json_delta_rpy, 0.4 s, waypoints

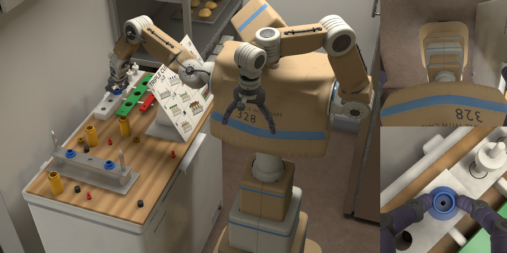R -229 -776 68, -39 -38 -84, -70 72 0, 23, tips 0 -19 146, 0 21 147. L 283 -9 435, 0 0 -100, 0 -100 0, 126, tips 0 75 146, 0 -74 147. Base. Camera 1434 300 1390, -72 -31 -63, -36 93 -5

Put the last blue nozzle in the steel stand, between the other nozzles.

{"right": {"position": {"x": -0.1, "y": -0.6, "z": 14.6}, "grip": 0.06, "thumb": {"thumb_x": 0.0, "thumb_y": 11.1, "thumb_z": -4.1}, "index": {"index_x": 0.0, "index_y": -17.9, "index_z": -7.0}}, "left": {"position": {"x": -0.1, "y": -0.1, "z": 0.0}, "rotation": {"roll": -0.1, "pitch": 0.0, "yaw": 0.0}}, "base": {"forward": -0.1, "left": 0.0, "turn_left": 0.0}}
